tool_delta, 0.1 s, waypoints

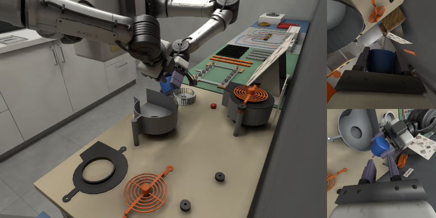R -3 247 584, 24 73 64, 46 -66 59, 32. L 19 328 643, -25 42 -87, 53 -69 -49, 55. Base. Camera 535, -1 54 84, 100 1 0

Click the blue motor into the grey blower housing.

R502499494494499499500 L497503498495495537490 B500500500
